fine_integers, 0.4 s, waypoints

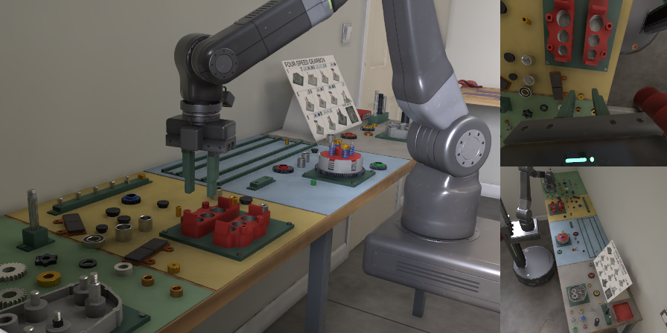R 380 377 982, 0 -1 -100, -98 -21 0, 31. Base. Camera -184 1099 1283, 52 -81 -27, -84 -55 3
37950,37720,98226,24406,-19759,108,3105,0,0,0

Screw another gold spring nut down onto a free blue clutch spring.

37855,44693,93561,26454,-16961,42,3105,1,-21,-1
